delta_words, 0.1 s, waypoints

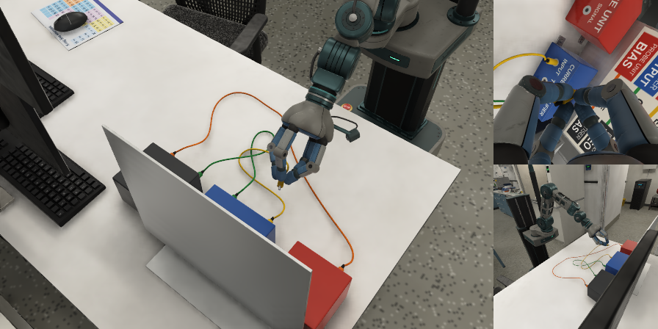R 43 838 580, -44 59 -68, -53 -78 -33, 10, tips 0 -18 156, 10 0 153, 0 11 153, -17 0 156. Camera 994, -3 81 59, 100 4 0

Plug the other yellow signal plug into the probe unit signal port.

R left 18 down 9 near 49 tipnear 1 cw 7 tipleft 2 close 10t500507497i495500497m500495497r512500494
